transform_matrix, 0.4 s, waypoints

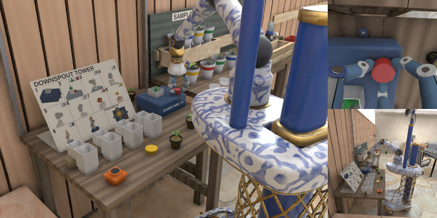R 590 -45 95, 0 -1 -100, -98 18 0, 31, tips 0 -23 145, 22 12 146, -20 12 145. Base. Camera -640 733 710, 78 -44 -45, -49 -87 0
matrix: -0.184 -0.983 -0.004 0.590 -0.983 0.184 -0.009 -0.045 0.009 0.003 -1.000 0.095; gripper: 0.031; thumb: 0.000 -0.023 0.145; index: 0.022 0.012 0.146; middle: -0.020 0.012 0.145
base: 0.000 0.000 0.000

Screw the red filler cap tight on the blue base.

matrix: -0.809 -0.588 -0.015 0.590 -0.588 0.809 0.004 -0.044 0.010 0.012 -1.000 0.094; gripper: 0.016; thumb: 0.000 -0.001 0.133; index: -0.008 -0.004 0.127; middle: 0.007 -0.004 0.128
